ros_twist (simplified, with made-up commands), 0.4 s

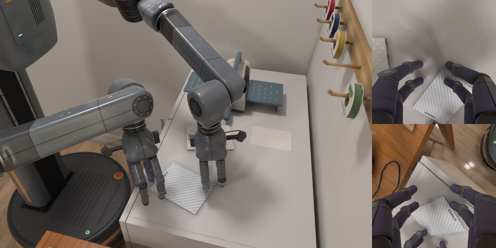R 561 -254 837, 21 -27 -94, -59 73 -34, 75, tips 22 -47 176, 22 47 176, -22 47 176, -22 -47 176. L 722 -153 826, 10 2 -99, 27 -96 1, 49, tips 22 34 176, 22 -34 176, -22 -34 176, -22 34 175. Camera 793 -711 1512, -19 72 -66, 97 26 0

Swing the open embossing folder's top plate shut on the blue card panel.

right_twist: {linear: {x: -0.015, y: -0.001, z: 0.003}, angular: {x: 0.00, y: 0.00, z: 0.00}}
right_gripper: {position: 0.074}
right_thumb: {thumb_x: 0.000, thumb_y: 0.000, thumb_z: 0.000}
right_index: {index_x: 0.000, index_y: 0.000, index_z: 0.000}
right_middle: {middle_x: 0.000, middle_y: 0.000, middle_z: 0.000}
right_ring: {ring_x: 0.000, ring_y: 0.000, ring_z: 0.000}
left_twist: {linear: {x: -0.002, y: 0.001, z: -0.002}, angular: {x: 0.00, y: 0.00, z: 0.00}}
left_gripper: {position: 0.050}
left_thumb: {thumb_x: 0.000, thumb_y: 0.000, thumb_z: 0.000}
left_index: {index_x: 0.000, index_y: 0.000, index_z: 0.000}
left_middle: {middle_x: 0.000, middle_y: 0.000, middle_z: 0.000}
left_ring: {ring_x: 0.000, ring_y: 0.000, ring_z: 0.000}
